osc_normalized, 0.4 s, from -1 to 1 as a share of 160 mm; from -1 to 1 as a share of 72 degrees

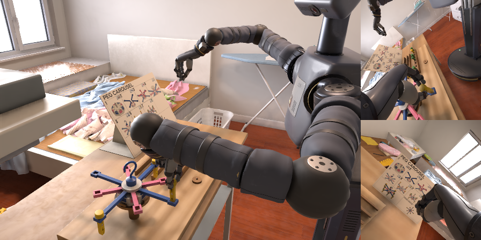R 550 -269 1146, 14 -2 -99, 99 -9 14, 0, tips 13 41 123, 22 48 125, 4 50 125, -12 51 122, -27 53 109. L 461 329 1042, 0 -2 -100, 11 99 -2, 17, tips 14 -29 125, 23 -61 125, 6 -62 126, -10 -43 56, -22 -42 51. Base. Camera 328 914 1486, 17 -89 -41, -98 -19 0

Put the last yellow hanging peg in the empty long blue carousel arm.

[0.000, 0.000, 0.000, 0.000, 0.000, 0.000, 1.00, 0.000, 0.000, 0.000, 0.000, 0.000, 0.000, 0.000, 0.000, 0.000, 0.000, 0.000, 0.000, 0.000, 0.000, 0.000, 0.000, 0.000, 0.000, 0.000, 0.000, 0.000, 0.33, 0.001, 0.043, 0.001, 0.000, -0.046, 0.000, 0.000, -0.044, 0.001, 0.004, 0.014, 0.026, -0.004, 0.001, 0.016, 0.000, 0.000, 0.000]
